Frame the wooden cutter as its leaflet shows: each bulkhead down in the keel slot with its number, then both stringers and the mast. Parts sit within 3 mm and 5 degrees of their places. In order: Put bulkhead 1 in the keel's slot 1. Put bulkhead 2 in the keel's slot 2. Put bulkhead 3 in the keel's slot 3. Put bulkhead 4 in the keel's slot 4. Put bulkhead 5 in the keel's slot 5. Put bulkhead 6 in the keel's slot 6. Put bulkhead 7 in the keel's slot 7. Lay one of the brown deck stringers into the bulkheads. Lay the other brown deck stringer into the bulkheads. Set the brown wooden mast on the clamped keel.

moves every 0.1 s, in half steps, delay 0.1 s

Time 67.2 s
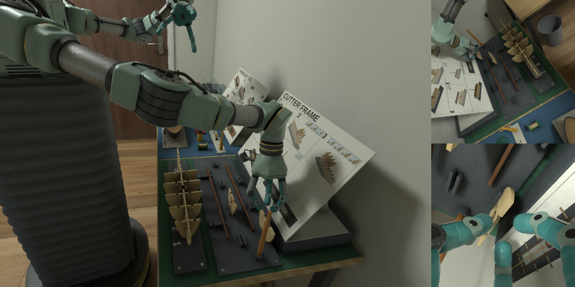C531 R542617370505596473598500521024t500480646i517510647m483510646e475541360 L471525485508550414400503492142t500582647i571459647m429459647e411534557

hold
hold
R495496502
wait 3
R496504500
R496514500
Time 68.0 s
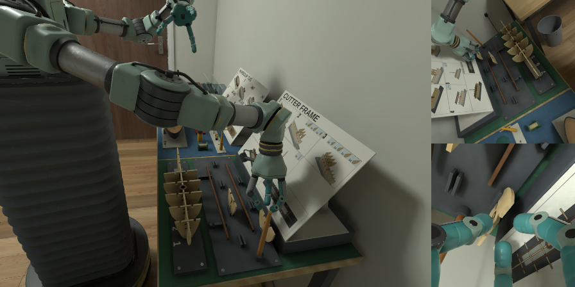C531 R542617370505596473598500521024t500480646i517510647m483510646e475541360 L471525485508550414400503492142t500582647i571459647m429459647e411534557

R496526500
R496534500
R496536500
R495532502t500504500i496498500m503498500
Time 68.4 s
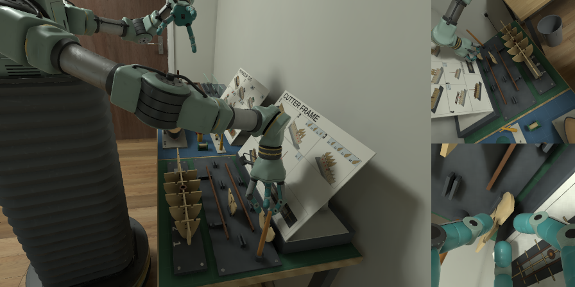C531 R542621370505596473598500521024t500480646i517510647m483510646e475543362 L471525485508550414400503492142t500582647i571459647m429459647e411534557

R495522502t500505500i496497500
Ri496497500m504498500
Rt500505500i495497500m504498500
Rt500505500i495497500m504498500
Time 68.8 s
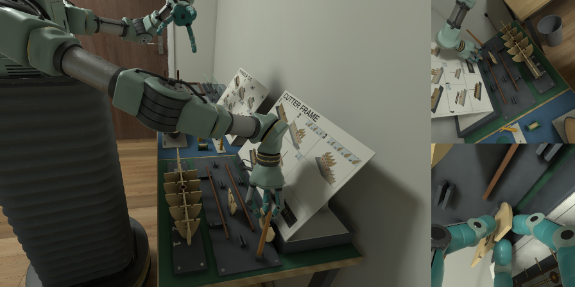C531 R542626370505596473598500521016t500484646i514508647m485508646e474546364 L471525485508550414400503492142t500582647i571459647m429459647e411534557

Ri495497500m504498500
Rt500505500i495497499m504498500
Rt500499500i499499499m504497500
Rt500499500m504497500
